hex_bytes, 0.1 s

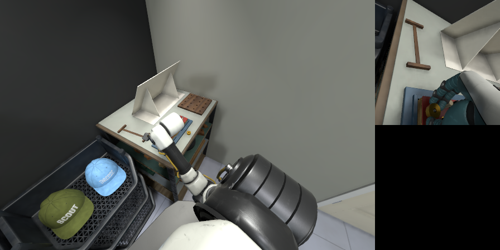R -124 534 412, 0 100 1, -56 -1 83, 17, tips 15 31 125, 24 64 126, 6 62 125, -10 41 57, -22 40 52. Base. Head -46 45. Camera 603, 1 72 70, 100 -1 0

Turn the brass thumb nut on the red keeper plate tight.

7F78097FA7FD80560AC2D8047DE80380082180880081E805800800800800800800800800800800800
